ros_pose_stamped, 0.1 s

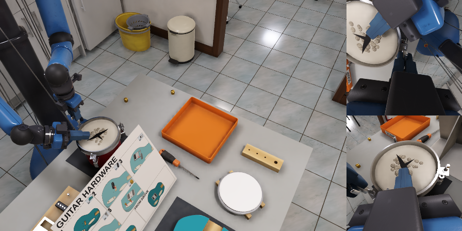R 558 70 154, 27 86 -44, 95 -30 0, 0. L 478 75 194, 0 0 -100, -90 -43 0, 8. Base. Camera 1319 -9 1100, -53 34 -78, 57 82 -3
right_pose: {position: {x: 0.5583, y: 0.0704, z: 0.1540}, orientation: {x: -0.684, y: -0.501, z: -0.428, w: 0.312}}
right_gripper: {position: 0.0000}
left_pose: {position: {x: 0.4780, y: 0.0747, z: 0.1936}, orientation: {x: 0.845, y: -0.534, z: -0.002, w: 0.001}}
left_gripper: {position: 0.0076}
base: {forward: 0.0000, left: 0.0000, turn_left: 0.000}

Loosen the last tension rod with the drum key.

right_pose: {position: {x: 0.5575, y: 0.0702, z: 0.1478}, orientation: {x: -0.688, y: -0.502, z: -0.421, w: 0.311}}
left_pose: {position: {x: 0.4791, y: 0.0750, z: 0.1933}, orientation: {x: 0.688, y: -0.726, z: -0.002, w: 0.000}}
left_gripper: {position: 0.0000}
base: {forward: -0.0001, left: 0.0001, turn_left: 0.000}
